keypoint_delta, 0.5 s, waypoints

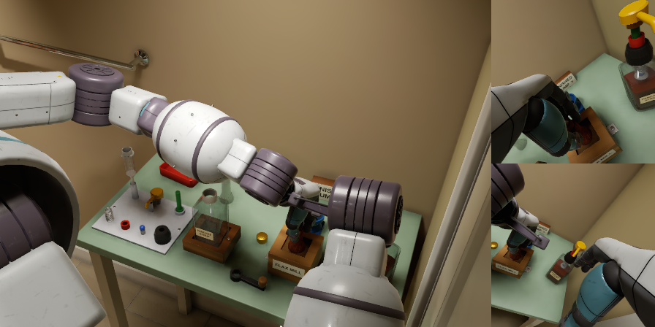R 203 663 570, 0 100 0, 57 0 82, 119, tips 21 -14 152, 30 130 154, 6 130 155. L 118 792 767, 0 100 0, -50 -1 -86, 19, tips 22 -38 153, 34 -77 155, 9 -79 155. Camera 918, 0 62 78, 100 0 0

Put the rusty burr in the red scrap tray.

R500500500 L501500500508500516490500483t501485495i499506498m499508496
